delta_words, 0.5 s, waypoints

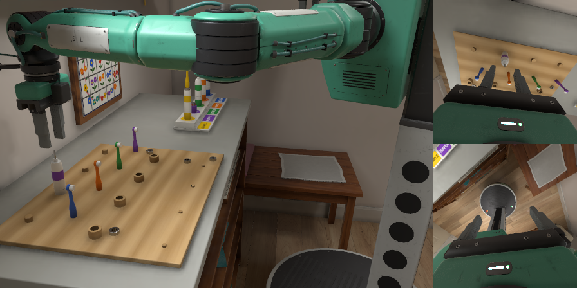R 311 90 1350, 0 100 0, 53 0 85, 110. L -331 284 726, 1 100 0, 17 0 99, 42. Base. Camera 426, 1 38 93, 100 -2 0

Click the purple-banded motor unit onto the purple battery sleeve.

R tipaway 0 L down 88 away 1 tipaway 0 B500500500
